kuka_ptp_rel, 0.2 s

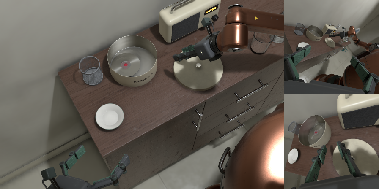R joints -23 59 32 134 -129 76 50, 416 -475 129, 62 -15 -77, -47 -86 -20, 42. L joints 56 46 -32 87 -55 77 -38, 532 23 338, -23 -89 -39, -92 7 39, 138. Torso joints 386. Camera 322 265 1255, 16 -42 -89, -96 -27 -4

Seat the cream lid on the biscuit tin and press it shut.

R: PTP_REL {A1 -10.19, A2 -4.46, A3 3.32, A4 1.52, A5 0.23, A6 -10.15, A7 -11.80}
